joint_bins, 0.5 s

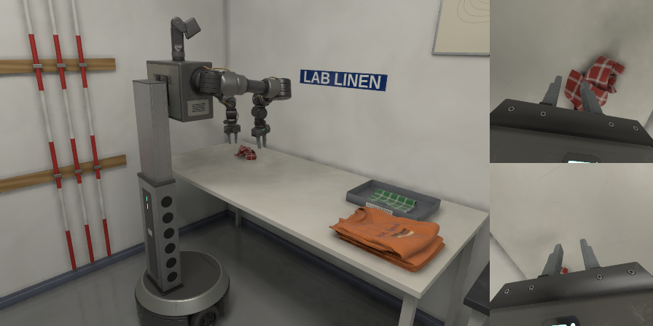R joints 84 15 -108 96 -67 -17 77, 527 -103 182, 17 4 -98, -98 -4 -17, 34. L joints 80 23 -123 57 -51 9 25, 623 313 97, 5 -1 -100, 96 -27 5, 36. Torso joints 903. Base. Camera -796 -1552 736, 60 73 -32, 77 -63 1

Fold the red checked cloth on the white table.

128 128 128 128 128 128 128 78 123 118 122 110 131 139 113 84 128 128 128 128
